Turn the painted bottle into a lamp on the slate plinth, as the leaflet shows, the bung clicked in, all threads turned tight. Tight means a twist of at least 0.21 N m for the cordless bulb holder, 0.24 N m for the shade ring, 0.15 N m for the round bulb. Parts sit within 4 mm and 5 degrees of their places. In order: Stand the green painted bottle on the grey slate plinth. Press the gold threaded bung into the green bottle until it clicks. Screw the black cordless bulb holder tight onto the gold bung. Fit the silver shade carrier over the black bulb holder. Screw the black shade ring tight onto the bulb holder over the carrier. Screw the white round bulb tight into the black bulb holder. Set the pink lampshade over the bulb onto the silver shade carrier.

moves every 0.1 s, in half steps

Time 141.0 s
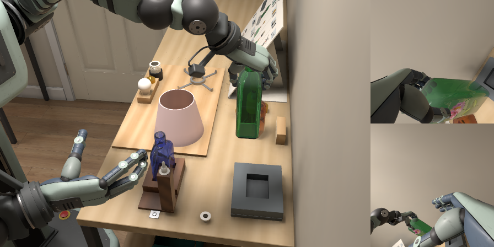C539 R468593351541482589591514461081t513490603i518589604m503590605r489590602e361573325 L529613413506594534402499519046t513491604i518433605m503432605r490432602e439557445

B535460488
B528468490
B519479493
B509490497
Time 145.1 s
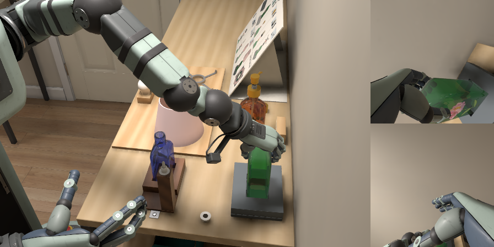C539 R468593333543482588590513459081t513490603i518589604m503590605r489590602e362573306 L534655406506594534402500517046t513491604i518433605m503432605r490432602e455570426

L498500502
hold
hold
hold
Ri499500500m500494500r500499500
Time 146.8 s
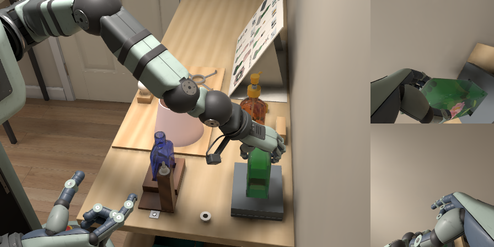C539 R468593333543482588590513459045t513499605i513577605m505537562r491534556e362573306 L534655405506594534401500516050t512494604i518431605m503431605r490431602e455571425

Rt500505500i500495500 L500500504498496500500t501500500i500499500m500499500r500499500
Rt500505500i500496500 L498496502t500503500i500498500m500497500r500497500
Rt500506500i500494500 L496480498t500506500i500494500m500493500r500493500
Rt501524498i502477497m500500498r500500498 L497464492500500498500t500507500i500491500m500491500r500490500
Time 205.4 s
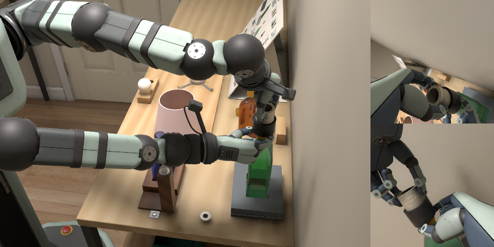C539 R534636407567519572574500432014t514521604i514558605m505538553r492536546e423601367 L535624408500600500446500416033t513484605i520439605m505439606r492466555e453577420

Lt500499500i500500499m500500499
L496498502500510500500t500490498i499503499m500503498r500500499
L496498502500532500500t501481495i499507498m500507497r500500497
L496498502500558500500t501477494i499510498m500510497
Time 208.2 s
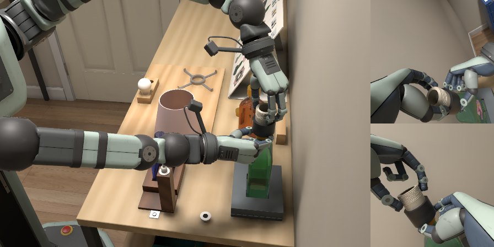C539 R534636407567519572573500432014t513521604i513558605m505538553r492536546e423601366 L535624407500600500448500585040t513488605i520436605m505435605r491465548e462557454

L498502502500398500500i500492500m500493500
L498502502500390500500t500503500r501501505
L498500500500386500500r501501504
L498500498500386500500r500501504
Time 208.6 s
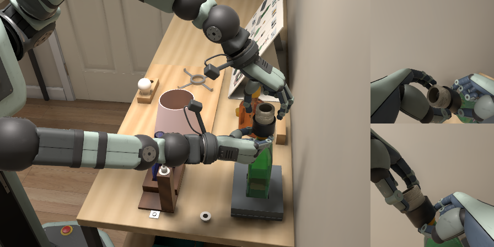C539 R534636407567519572574500432014t513521604i513558605m505538553r492536546e423601367 L535624408500600500402500521051t513493605i520429605m505429605r492466553e449547440

L498500498500386500500
L498502498500386500500
L498502500500386502500
L496504500500392502500e530622439
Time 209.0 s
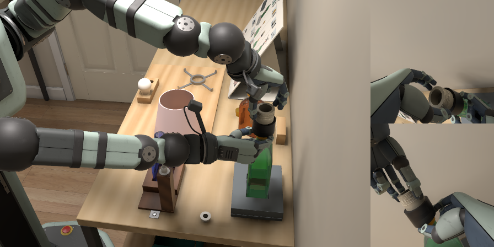C539 R534636407567519572574500432014t513521604i513558605m505538553r492536546e423601367 L535623408500600500419500442051t513493605i520429605m505429605r491467555e447558425

L494504497498412502500
L492502495500436500500e541610490
L492502499500464500500
hold
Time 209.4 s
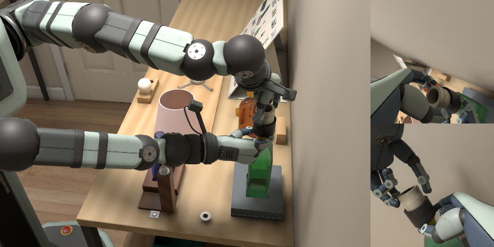C539 R534636407567519572574500432014t513521604i513558605m505538553r492536546e423601367 L535624407500600500448500415051t513493605i520429605m505429605r491467555e453578420

hold
hold
Lt500498500i500502500m500502500
L496500502500502500500t500494500i500506500m500505500
L496500502500504500500t500491500i500509500m500509500
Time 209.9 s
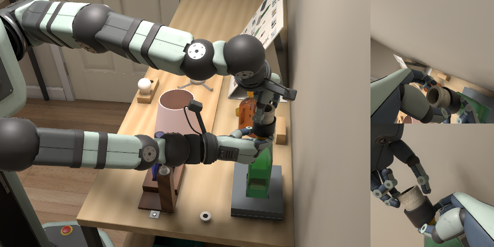C539 R534636407567519572574500432014t513521604i513558605m505538553r492536546e423601367 L535624407500600500447500415047t513491605i520431605m505431605r491467555e453578421

L494498501500504500500t499489500i500511500m500510500
L494498501500504500500t499489500i500511500m500511500
L496498502500508500500t500500499i500501500m501500500
L496498502500528500500t500491498i499503499m500503498r500500499
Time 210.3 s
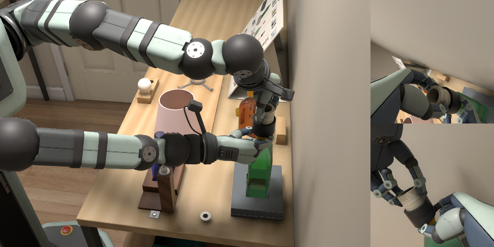C539 R534636407567519572574500432014t513521604i513558605m505538553r492536546e423601367 L535624407500600500445500416032t513484605i521440606m505439606r491467555e452576420

L496500502500552500500t501481495i498507498m500507497r500500497
L496498502500580500500t501476493i498510497m499510496
L496498502500602498500t500478494
L496498502500614498500t500476493i499513497m500512496r500500498
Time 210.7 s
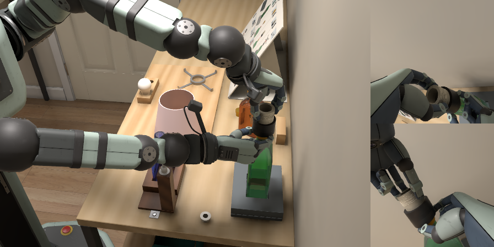C539 R534636407567519572574500432014t513521604i513558605m505538553r492536546e423601367 L535624407499600500414500449030t514482604i519440605m505439605r491466553e446556426

L496498500500616500500r500500498
L498498500500614500500t499477493r500500498
L498498500500614500500r500499498
L496498500500616500500
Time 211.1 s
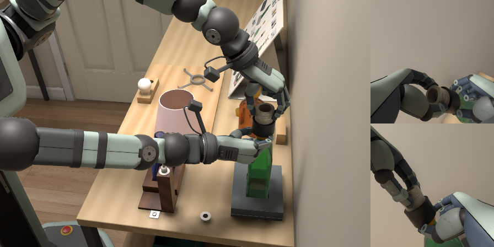C539 R534636407567519572573500432014t513521604i513558605m505538553r492536546e423601367 L535624407500600500405500530030t514482604i520440605m505439605r491466550e449547441

L496498498500614500500r500499498
L496496498500610500500
L494498495500604500500e578600570
L492498497500590498500i499511497r500499499
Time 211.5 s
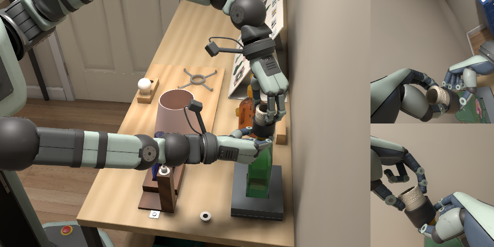C539 R534636407567519572573500432014t513522604i513558605m505538553r492536546e423600366 L534624407499600501457499590030t512483604i520441605m505440605r491465548e464561456

L494496499498574498500
L496496502498548498500
hold
hold
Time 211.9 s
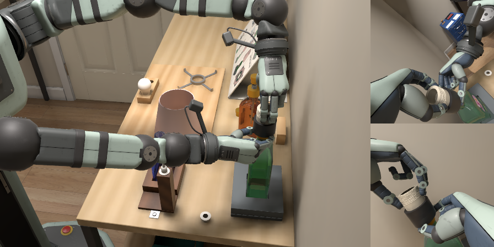C539 R534636407567519572573500432014t513521604i513558605m505538553r492536546e423600366 L535624407500600500501500600030t513483604i520441605m505440605r491464547e471579459

L490496499
L492496499500500500500
hold
Lt501478494i499510498m500510497
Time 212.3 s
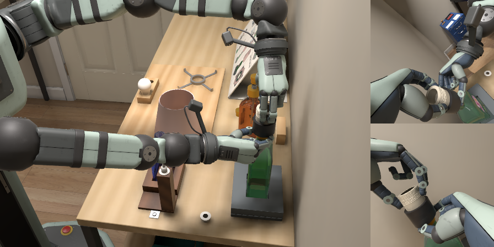C539 R534636407567519572573500432014t513521604i513558605m505538553r492536546e423600366 L535624407500600500501500600030t513483604i520441605m505440605r491464547e471579459

Lt500490498i499504499m500505499
L492496499500498500500t500501500i500499500m500500499
Lm500499500
L494498499500496500500
L494500497500482500500t500500499i500499500m500499500
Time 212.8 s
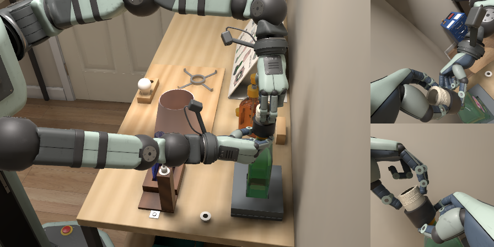C539 R534636407567519572573500432014t513521604i513558605m505538553r492536546e423600366 L535624407500600500499500600034t513486604i520439605m505438605r491464547e471578459

L492500497500458500500t500501500i500498500m500498500
L492498497500436500500t500505500i500494500m500495500r500500501
L494496499500420500500t500508500i500491500m500492500r500501504
L498498502500408500500t500506500i500492500m500493500r500501504e438414454
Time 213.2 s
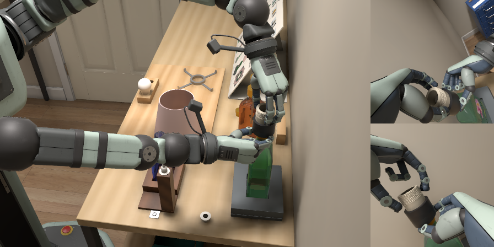C539 R534636407567519572573500432014t513522604i513558605m505538553r492536546e423601366 L534624406500600500457500591044t513490604i520434605m505433605r491465549e462558454

L500502502500398500500t500503500r500501505
L500502502500390500500r500501504
L498500500500386500500r500501503
L498500500500384500500t500499500
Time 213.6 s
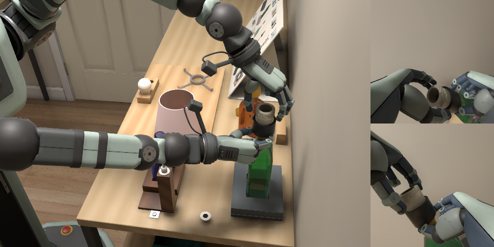C539 R534636407567519572573500432014t513522604i513558605m505538553r492536546e423601367 L535624407500600500406500534052t513493604i520429605m505429605r491466554e449547441

L498502498500384500500r500500501
L498504498500386500500
L496504498500388502500
L496504500498392502500e528618436
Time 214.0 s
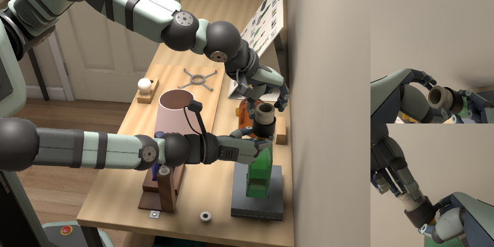C539 R534636407567519572573500432014t513522604i513558605m505538553r492536546e423601367 L535623408500600501412501452051t513493604i520429605m505429605r491466555e447558426

L494504497498408502500
L492504495500432502500e542616486
L490504497500462500500e528572501
L492500503
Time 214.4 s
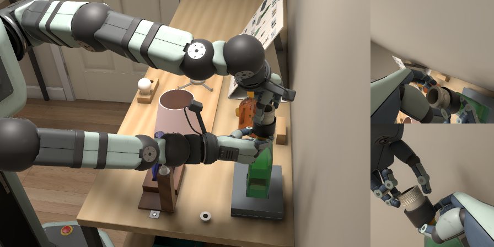C539 R534636407567519572574500432014t513521604i513558605m505538553r492536546e423601367 L535624407500600500446500416051t513493604i520429605m505429605r491466555e453578420

hold
hold
L496500504500502502500t500497500i500502500m500502500
Lt500494500i500505500m500505500
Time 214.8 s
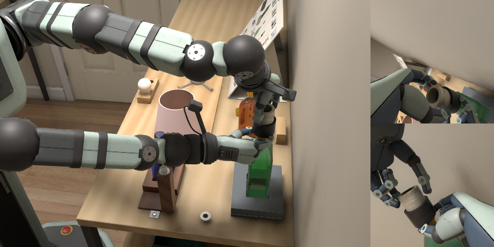C539 R534636407567519572573500432014t513522604i513558605m505538553r492536546e423601367 L535624407500600500447500415050t513492604i520429605m505429605r491466555e453578421

L496498502500504500500t500491500i500508500m500508500
Lt500489500i500510500m500510500
Lt500489500i500511500m500511500
L496500504500506500500t500501500i500503500m500503500
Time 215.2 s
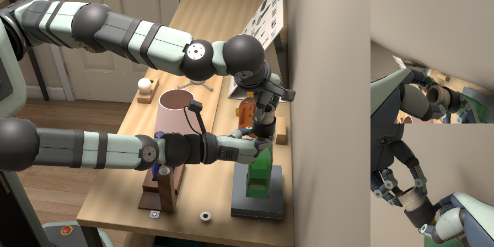C539 R534636407567519572574500432014t513522604i513558605m505538553r492536546e423601367 L535624407500600500446500416033t513484604i520438606m505438605r491466555e453578420

L496500504500526500500t501488498i499504499m500504498r500500499
L496500502500550500500t502474492i498510497m500509496r500500497
L496500502500578500500t503465487i498515495m500513494
L498498502500598498500t502468488
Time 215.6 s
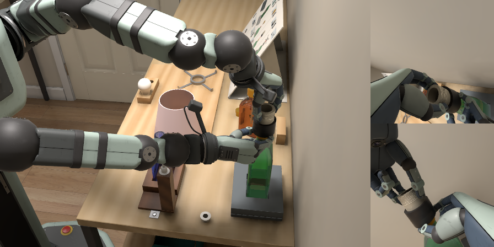C539 R534636407567519572573500432014t513522604i513559605m505538553r492536546e423601367 L535624407499600500426500432030t514483604i520439605m505440605r491466553e448563423

L496498500500606498500t502466486i498519494m499516494r500500498
L496498498500608498500i498519495r500500498
L498498498500608500500t502467487r500500498
L498498498500604500500t501467487r500499498
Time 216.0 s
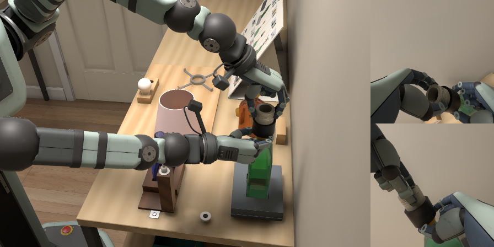C539 R534636407567519572573500432014t513522604i513558605m505538553r492536546e423601367 L535624407500600500401499513029t514481604i521439605m503440605r491466551e447548436

L498498500500588498500
L496498498500566498500r500499498
L496498498500538500500
Lt497467486m502515494r500499498
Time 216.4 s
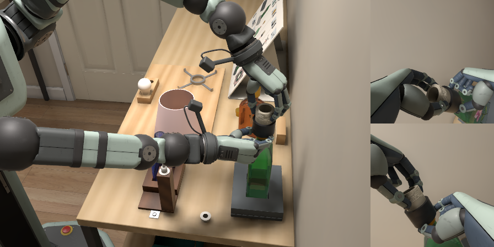C539 R534636407567519572573500432014t513521604i513558605m505538553r492536546e423601366 L535624408500600500418500558028t518481604i520439606m503441605r491465548e453548446

hold
Lt495467486r500499499
L494498497500504500500
L496498498500518500500
